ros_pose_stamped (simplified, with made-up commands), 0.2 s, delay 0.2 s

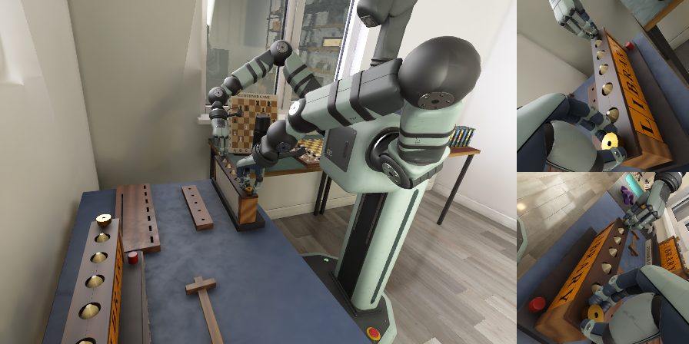R 453 -209 130, 0 0 -100, -1 100 0, 15, tips 13 26 104, 20 52 105, 5 54 105, -9 35 48. L 408 63 130, 0 1 -100, -52 86 0, 14, tips 14 -26 104, 20 -51 105, 5 -53 105, -9 -35 48. Base. Camera 562 669 463, -25 -88 -41, -97 23 10
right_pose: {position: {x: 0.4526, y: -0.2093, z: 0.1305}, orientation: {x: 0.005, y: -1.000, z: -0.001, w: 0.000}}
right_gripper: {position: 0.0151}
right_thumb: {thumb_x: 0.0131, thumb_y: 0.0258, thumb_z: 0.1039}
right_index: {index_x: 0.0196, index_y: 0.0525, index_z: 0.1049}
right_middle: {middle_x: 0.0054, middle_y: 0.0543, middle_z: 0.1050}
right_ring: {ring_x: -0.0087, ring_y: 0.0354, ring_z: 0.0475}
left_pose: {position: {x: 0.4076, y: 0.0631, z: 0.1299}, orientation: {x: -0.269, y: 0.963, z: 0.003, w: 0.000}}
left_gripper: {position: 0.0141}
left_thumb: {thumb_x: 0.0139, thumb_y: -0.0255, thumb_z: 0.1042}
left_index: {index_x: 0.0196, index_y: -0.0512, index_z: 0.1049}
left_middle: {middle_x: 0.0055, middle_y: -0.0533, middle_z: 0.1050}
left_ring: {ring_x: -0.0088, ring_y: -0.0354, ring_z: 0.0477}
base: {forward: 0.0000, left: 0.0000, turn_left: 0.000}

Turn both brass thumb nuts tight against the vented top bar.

right_pose: {position: {x: 0.4535, y: -0.2087, z: 0.1307}, orientation: {x: -0.400, y: -0.917, z: -0.001, w: -0.002}}
right_gripper: {position: 0.0003}
right_thumb: {thumb_x: 0.0140, thumb_y: 0.0440, thumb_z: 0.0975}
right_index: {index_x: 0.0186, index_y: 0.0459, index_z: 0.1027}
right_middle: {middle_x: 0.0045, middle_y: 0.0449, middle_z: 0.1013}
right_ring: {ring_x: -0.0087, ring_y: 0.0361, ring_z: 0.0470}
left_pose: {position: {x: 0.4092, y: 0.0634, z: 0.1305}, orientation: {x: 0.147, y: 0.989, z: 0.001, w: 0.002}}
left_gripper: {position: 0.0000}
left_thumb: {thumb_x: 0.0137, thumb_y: -0.0455, thumb_z: 0.0963}
left_index: {index_x: 0.0187, index_y: -0.0426, index_z: 0.1019}
left_middle: {middle_x: 0.0050, middle_y: -0.0433, middle_z: 0.1010}
left_ring: {ring_x: -0.0088, ring_y: -0.0356, ring_z: 0.0473}
